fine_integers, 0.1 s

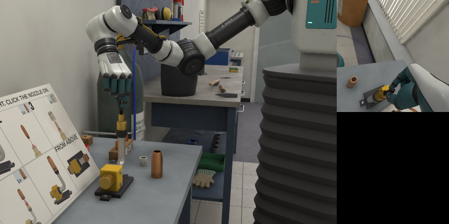R 489 -378 1045, 0 0 -100, 36 93 0, 0, tips 15 36 124, 16 57 126, 6 45 63, -10 42 56, -22 41 51. Base. Camera 1182 363 1256, -75 -62 -23, -64 77 2
48897,-37840,104464,5705,30875,46,0,1544,3616,12430,1587,5705,12552,620,4510,6273,-978,4237,5592,-2185,4142,5121,0,0,0

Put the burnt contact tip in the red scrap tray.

48820,-37910,104966,5722,30878,44,12,1710,5231,11831,1884,3975,11871,613,4452,6332,-991,4223,5602,-2151,4143,5124,3,-8,2
